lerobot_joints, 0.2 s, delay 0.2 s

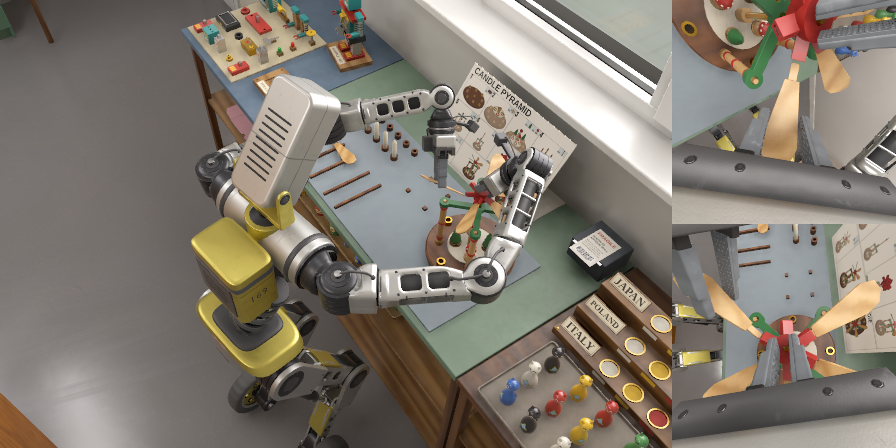R joints 93 45 -74 69 117 -91 -59, 536 -209 285, 2 58 -82, 100 -4 0, 13. L joints 97 -13 -73 30 117 -101 14, 469 -127 289, -40 -43 -81, -48 -66 58, 36. Torso joints 355. Base. Camera -423 -808 1508, 39 49 -78, 75 -66 -4
{"right_j1.pos": 93.2, "right_j2.pos": 45.4, "right_j3.pos": -73.6, "right_j4.pos": 69.5, "right_j5.pos": 116.7, "right_j6.pos": -90.8, "right_j7.pos": -58.7, "right_grip.pos": 12, "left_j1.pos": 97.4, "left_j2.pos": -12.9, "left_j3.pos": -72.9, "left_j4.pos": 30.0, "left_j5.pos": 116.6, "left_j6.pos": -101.3, "left_j7.pos": 13.6, "left_grip.pos": 33, "t1.pos": 355.4, "forward.pos": 0.0, "left.pos": 0.0, "turn_left.pos": 0.0}

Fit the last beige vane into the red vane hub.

{"right_j1.pos": 93.0, "right_j2.pos": 45.3, "right_j3.pos": -73.8, "right_j4.pos": 69.4, "right_j5.pos": 116.5, "right_j6.pos": -90.8, "right_j7.pos": -58.8, "right_grip.pos": 12, "left_j1.pos": 99.0, "left_j2.pos": -17.1, "left_j3.pos": -72.9, "left_j4.pos": 20.7, "left_j5.pos": 116.2, "left_j6.pos": -103.5, "left_j7.pos": 9.2, "left_grip.pos": 23, "t1.pos": 355.1, "forward.pos": 0.0, "left.pos": 0.0, "turn_left.pos": 0.0}
